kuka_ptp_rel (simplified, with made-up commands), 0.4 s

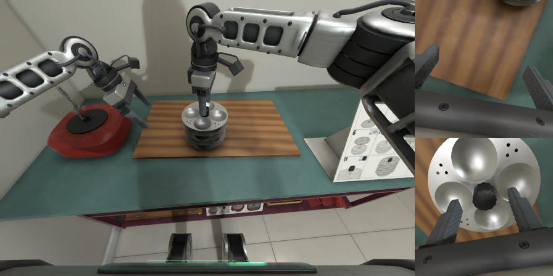R joints 98 8 -93 72 -81 90 165, 490 7 178, 0 1 -100, -98 19 0, 60. L joints 73 54 -67 93 -83 81 -43, 492 212 145, 7 -41 -91, -98 -18 0, 110. Torso joints 365. Base. Head 0 50. Camera 117 0 454, 64 0 -77, 0 -100 0

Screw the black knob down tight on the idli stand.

R: PTP_REL {A1 2.86, A2 11.30, A3 1.52, A4 10.43, A5 1.75, A6 2.79, A7 -0.51}
